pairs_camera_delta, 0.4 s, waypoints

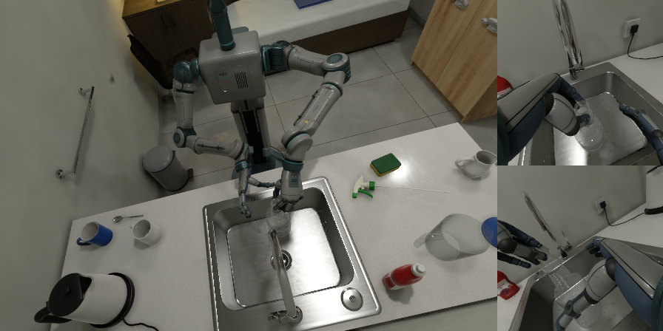R 52 128 928, 78 62 -8, -59 69 -43, 93, tips 15 -29 112, 21 121 108, 4 123 112, -13 123 108, -30 117 86. L 92 125 844, -30 58 76, -18 -82 55, 18, tips 15 -29 121, 20 -63 123, 3 -62 123, -12 -56 119, -28 -58 108. Camera 961, -17 -52 -84

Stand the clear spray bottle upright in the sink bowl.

R: position x=-63 y=-55 z=-4 rotation rx=+0.0 ry=+0.1 rz=-0.2 thumb thumb_x=+0 thumb_y=+0 thumb_z=+0 index index_x=+0 index_y=+0 index_z=+0 middle middle_x=+0 middle_y=+0 middle_z=+0 ring ring_x=+0 ring_y=+0 ring_z=+0 little little_x=+0 little_y=+0 little_z=+0 | L: position x=+16 y=+36 z=+52 rotation rx=+0.0 ry=+0.0 rz=-0.2 grip=-15 thumb thumb_x=+5 thumb_y=-33 thumb_z=-17 index index_x=+0 index_y=+19 index_z=-6 middle middle_x=+2 middle_y=+12 middle_z=-6 ring ring_x=+0 ring_y=-1 ring_z=+0 little little_x=+0 little_y=-1 little_z=+0
